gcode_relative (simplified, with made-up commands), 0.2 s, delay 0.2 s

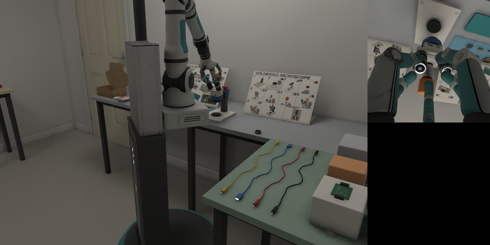R 363 338 1030, 39 28 -88, 3 95 32, 46, tips 0 -31 147, 30 -10 146, 18 25 146, -18 25 146, -29 -9 146. Base. Camera -276 -1143 1336, 28 90 -34, 95 -30 -2

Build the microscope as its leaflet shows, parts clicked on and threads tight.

G91 G1 X22.4 Y-37.8 Z-17.6 A-2.0 B2.7 C0.0 S45.7
